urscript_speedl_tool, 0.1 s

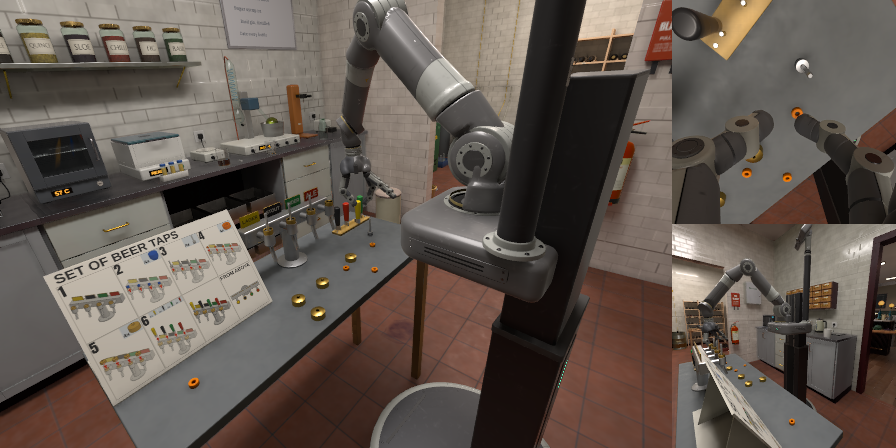R 63 426 1137, 8 100 -1, 100 -8 -1, 19, tips 0 -22 176, 30 123 159, 0 20 178, -30 124 157. Base. Camera 1392, -3 42 91, 100 6 0

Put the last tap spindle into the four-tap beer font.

speedl(in_tool([0.068, 0.100, 0.130, 0.00, 0.00, 0.00]), a=5)
rq_move(224)
set_thumb([0.000, 0.000, 0.000])
set_index([0.000, 0.000, 0.000])
set_middle([0.000, 0.000, 0.000])
set_ring([0.000, 0.000, 0.000])
set_base([0.000, 0.000, 0.00])
